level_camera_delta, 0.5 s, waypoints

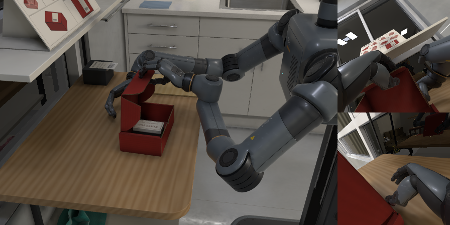R -166 652 1104, 16 65 -75, -98 1 -20, 47, tips 17 13 124, 26 77 125, 6 77 124, -15 77 121. L -66 499 1083, -80 50 34, 50 86 -10, 19, tips 16 -31 123, 25 -66 124, 6 -66 124, -14 -66 120. Base. Camera 1487, 0 51 86, 100 -1 0

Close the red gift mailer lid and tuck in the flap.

R500501500500500500497t499503500i500501501m500500500r500500500 L505477502489498459520t500513501i500490501m500491500r499492501
